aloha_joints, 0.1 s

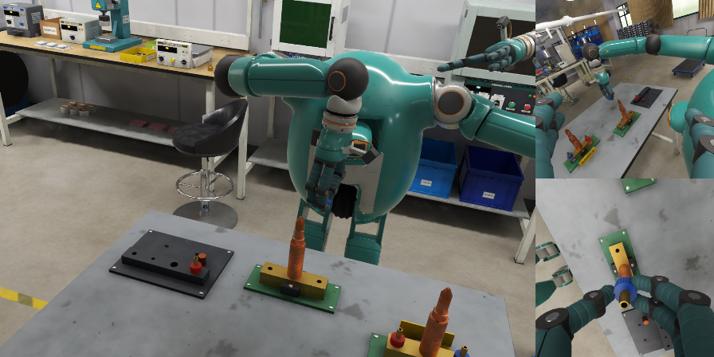R joints 111 29 -66 72 -85 102 -97, 508 14 240, 6 -3 -100, 96 -28 7, 14, tips 0 -17 145, 12 15 145, -12 13 145. L joints 40 74 90 144 -39 93 -64, 133 241 449, 67 -72 -19, -73 -59 -34, 126, tips 0 75 145, 12 -74 147, -12 -74 147. Torso joints 470. Base. Camera 1267 120 681, -85 -25 -47, -31 95 6
[0.695, 1.298, 1.573, 2.511, -0.688, 1.621, -1.114, 1.00, 0.000, 0.075, 0.145, 0.012, -0.074, 0.147, -0.012, -0.074, 0.147, 1.936, 0.510, -1.155, 1.251, -1.492, 1.786, -1.692, 0.11, 0.000, -0.017, 0.145, 0.012, 0.015, 0.145, -0.012, 0.013, 0.145, 0.470, 0.000, 0.000, 0.000]

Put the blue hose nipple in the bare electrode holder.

[0.695, 1.300, 1.570, 2.513, -0.690, 1.617, -1.113, 1.00, 0.000, 0.075, 0.145, 0.012, -0.074, 0.147, -0.012, -0.074, 0.147, 1.889, 0.459, -1.184, 1.262, -1.535, 1.718, -1.680, 0.00, 0.000, 0.002, 0.136, 0.012, -0.004, 0.137, -0.012, -0.001, 0.139, 0.470, 0.000, 0.000, 0.000]
